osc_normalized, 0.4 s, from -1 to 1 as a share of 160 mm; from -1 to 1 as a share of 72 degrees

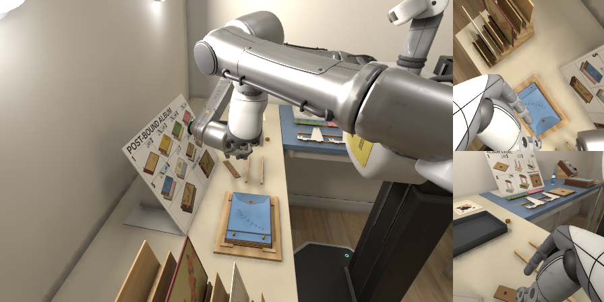R 520 -61 871, 29 -48 -83, -85 -52 0, 10, tips 15 31 134, 17 69 136, 7 47 80, -11 44 71. L 477 251 1125, 2 -76 -65, 2 -64 76, 10, tips 15 -31 134, 17 -69 135, 7 -47 80, -11 -43 71. Base. Camera 438 807 1411, 10 -85 -52, -99 -14 4

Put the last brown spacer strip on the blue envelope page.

[-0.002, 0.003, -0.016, -0.004, 0.001, 0.000, 0.80, 0.000, 0.000, 0.000, 0.000, 0.000, 0.000, 0.000, 0.000, 0.000, 0.000, 0.000, 0.000, 0.000, 0.000, 0.000, 0.000, 0.000, 0.000, 0.79, 0.000, 0.000, 0.000, 0.000, 0.000, 0.000, 0.000, 0.000, 0.000, 0.000, 0.000, 0.000, 0.000, 0.000, 0.000]
